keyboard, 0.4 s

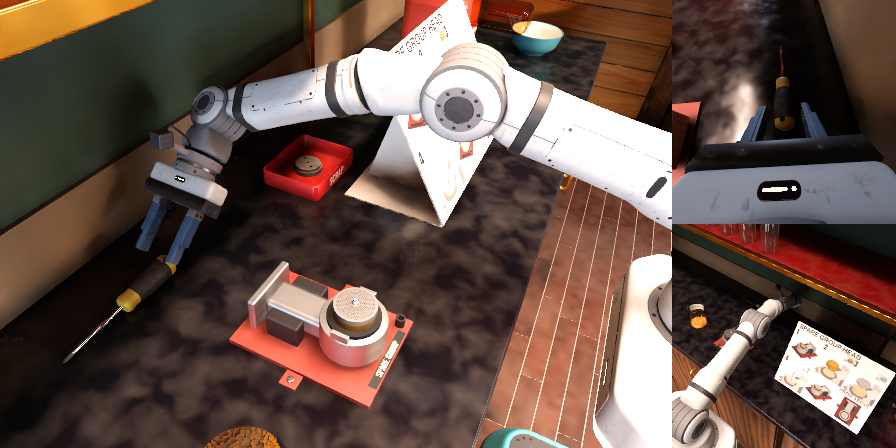R -250 533 560, -37 64 -67, -88 -1 48, 47. Base. Camera 1506, 2 65 76, 100 -2 0

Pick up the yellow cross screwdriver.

> a4 f27 s10
